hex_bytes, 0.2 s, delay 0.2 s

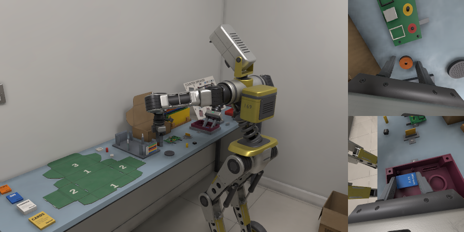R 232 698 1832, -45 71 -54, -78 0 63, 53. L -87 713 1607, 0 100 1, 35 1 -94, 54. Base. Camera 727, 0 32 95, 100 0 0

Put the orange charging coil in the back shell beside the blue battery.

8008008008008008009CE8058047FF8047F5804FFF800800800
